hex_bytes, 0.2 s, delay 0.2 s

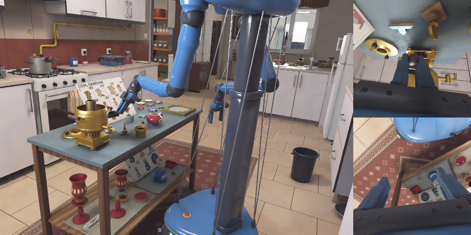R 287 530 1675, -3 100 4, -77 0 -64, 94. L -315 444 1499, -45 77 -45, 71 0 -70, 18. Base. Camera 1330, 1 30 95, 100 -5 0

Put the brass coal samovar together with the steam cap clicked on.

8008008008008008000007C980B84772B7DE6F7E97800800800
